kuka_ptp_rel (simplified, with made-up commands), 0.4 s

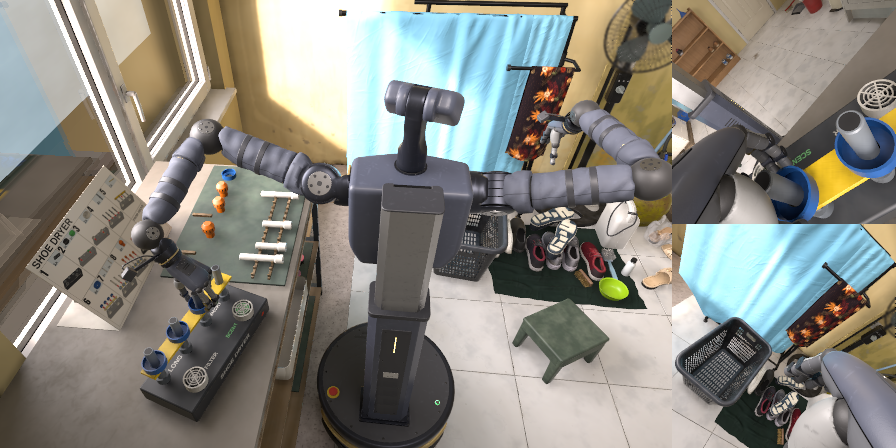R joints 36 117 -33 119 102 -49 17, 411 -459 262, 0 0 -100, 100 0 0, 96, tips 15 -12 123, 21 106 124, 4 106 125, -13 107 122, -28 104 102. L joints 140 68 59 98 -144 -72 97, -198 522 150, 0 0 -100, 29 96 0, 50, tips 15 -13 124, 24 -79 125, 6 -78 125, -10 -42 56, -22 -42 51. Torso joints 650. Base. Camera -861 75 1113, 71 9 -70, 11 -99 -1

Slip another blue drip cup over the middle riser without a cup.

R: PTP_REL {A1 0.01, A2 -0.01, A3 -0.05, A4 -0.03, A5 0.01, A6 0.02, A7 -0.04}
L: PTP_REL {A1 -1.35, A2 -1.63, A3 -4.26, A4 -0.19, A5 -0.29, A6 -4.66, A7 -3.39}
L: GRIP(64.3)
L: SET_thumb({thumb_x 0.0, thumb_y 7.5, thumb_z 0.1})
L: SET_index({index_x 0.0, index_y -8.4, index_z 0.2})
L: SET_middle({middle_x 0.0, middle_y -8.7, middle_z 0.2})
L: SET_ring({ring_x 0.5, ring_y 1.5, ring_z 1.9})
L: SET_little({little_x -0.2, little_y 0.7, little_z 2.4})
